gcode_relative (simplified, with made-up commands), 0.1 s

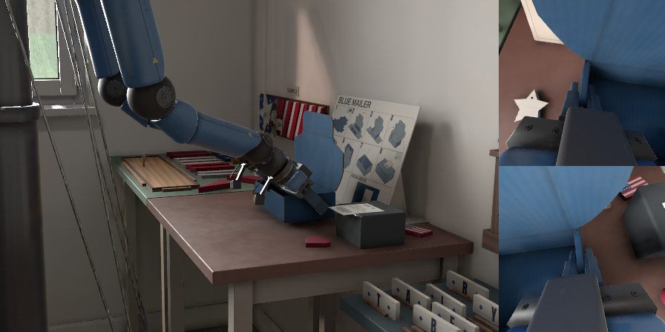R 584 -74 42, 73 -3 -69, 1 -100 5, 14. L 582 137 41, 72 4 -69, -1 -100 -6, 14. Base. Camera -81 -1502 427, 32 93 -18, 95 -32 0

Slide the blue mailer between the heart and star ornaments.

T1 G91 G1 X0.0 Y0.0 Z0.0 A0.0 B0.0 C0.0 S7.8
T2 G91 G1 X0.0 Y0.0 Z0.0 A0.0 B0.0 C0.0 S7.3
